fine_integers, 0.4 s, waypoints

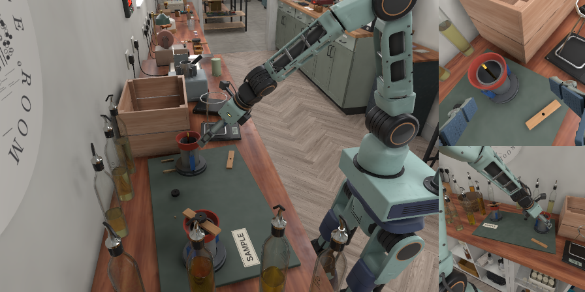R 543 -187 146, 50 -37 -78, -61 -79 -1, 133. Base. Camera 629 699 691, -10 -83 -56, -99 15 -3
54257,-18739,14637,26372,-9054,9228,13326,0,0,0

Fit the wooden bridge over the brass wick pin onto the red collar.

45392,-20014,5535,28191,-3943,11047,13326,-20,23,1
